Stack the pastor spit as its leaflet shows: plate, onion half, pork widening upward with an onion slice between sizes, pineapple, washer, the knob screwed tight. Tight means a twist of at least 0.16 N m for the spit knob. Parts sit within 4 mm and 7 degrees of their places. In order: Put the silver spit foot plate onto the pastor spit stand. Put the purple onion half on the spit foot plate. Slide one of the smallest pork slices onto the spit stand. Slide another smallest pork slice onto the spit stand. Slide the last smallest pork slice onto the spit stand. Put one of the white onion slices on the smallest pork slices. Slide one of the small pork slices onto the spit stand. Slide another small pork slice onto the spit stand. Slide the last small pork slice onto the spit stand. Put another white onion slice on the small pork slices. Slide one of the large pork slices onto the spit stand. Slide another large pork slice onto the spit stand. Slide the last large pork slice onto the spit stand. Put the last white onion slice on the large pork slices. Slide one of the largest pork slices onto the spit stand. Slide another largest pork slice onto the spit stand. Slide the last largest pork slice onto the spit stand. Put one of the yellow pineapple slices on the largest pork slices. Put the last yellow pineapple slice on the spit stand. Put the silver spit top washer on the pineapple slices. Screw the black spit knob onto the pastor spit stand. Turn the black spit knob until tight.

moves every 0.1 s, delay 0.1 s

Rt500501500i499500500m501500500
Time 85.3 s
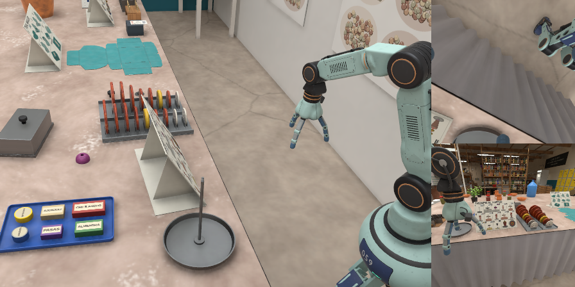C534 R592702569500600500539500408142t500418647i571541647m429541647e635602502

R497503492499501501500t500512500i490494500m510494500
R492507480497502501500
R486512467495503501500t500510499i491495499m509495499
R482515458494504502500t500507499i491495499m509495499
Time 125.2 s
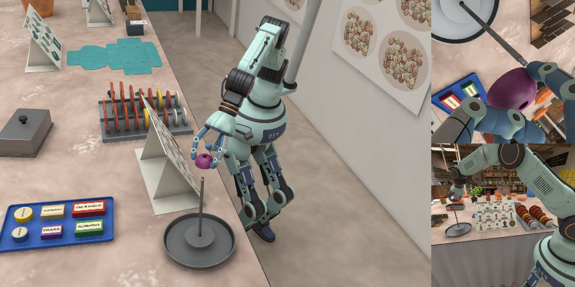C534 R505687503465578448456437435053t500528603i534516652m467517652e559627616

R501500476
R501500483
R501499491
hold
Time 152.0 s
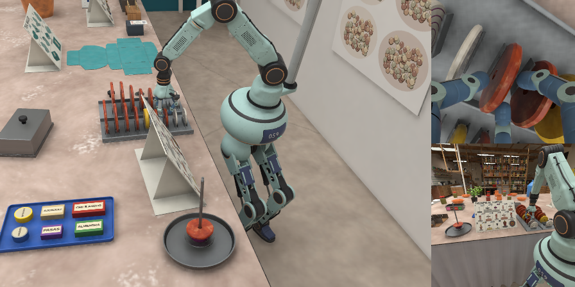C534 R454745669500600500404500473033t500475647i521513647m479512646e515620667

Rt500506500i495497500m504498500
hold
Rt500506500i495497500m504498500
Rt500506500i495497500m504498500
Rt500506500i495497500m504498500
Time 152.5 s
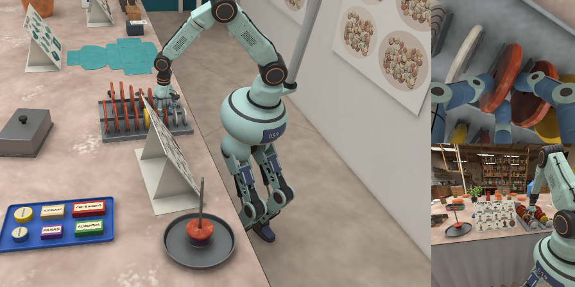C534 R454745669500600500404500473023t500481647i517510647m482510647e515620667

Rt500506499i495497499m504498500
Rt500500499i499499499m504497500
Rm505497500
Rm505496499
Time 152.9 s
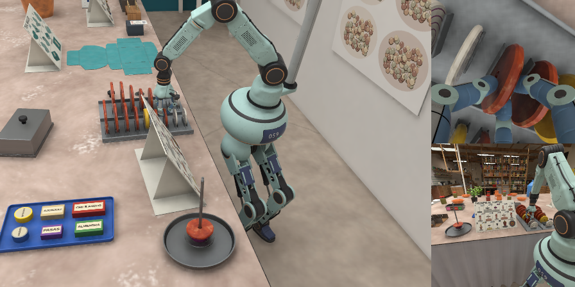C534 R454745669500600500404500473016t500484647i513509647m486509647e515620667

Ri499499499m501499499
Rt500505498i495497497m504497497
Rt500509496i491494495m507495495
Rt500511496i490493495m510493495
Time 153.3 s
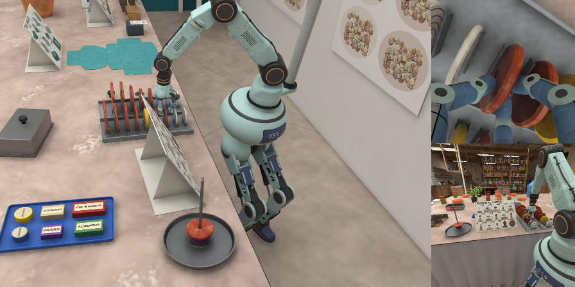C534 R454745669500600500404500473014t500483647i512508646m489507646e515620667

Rt500510496i493494497m508493496
R501494500m505494497
R502484499i497495498
R503473497i497494497
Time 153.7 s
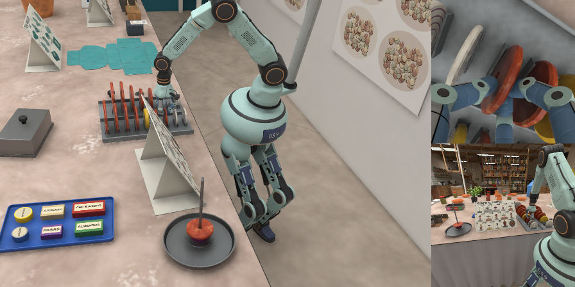C534 R455744669500600500404500473007t500485646i508506645m493506645e516619667

R505462494500498501500
R512460485501496504500t500509495m503493497
R521463472501494508500
R528468461501491511500
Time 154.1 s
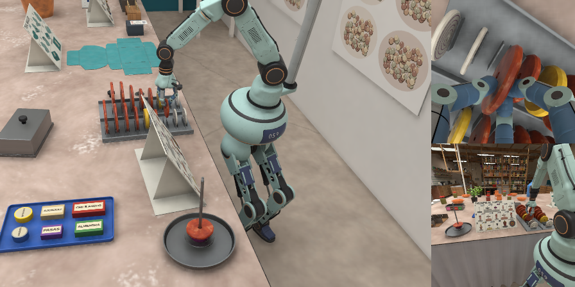C534 R457729666497600500405497470007t500485646i508506645m492506645e527611666

R530474457500490512500
R529478456498489512500t500509496i498494498m502493497
R527480455497488513500
R526482453496488513500
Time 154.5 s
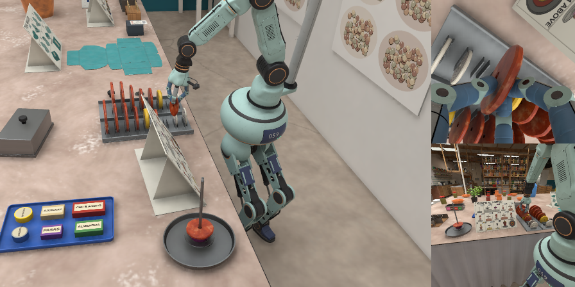C534 R469717647478598499412480457007t500485646i508505644m492505645e550602661

R526483451494488512500
R524485451493487512500
R523486449493487512500t500510495i499494498m501494498
R522487448492487511500
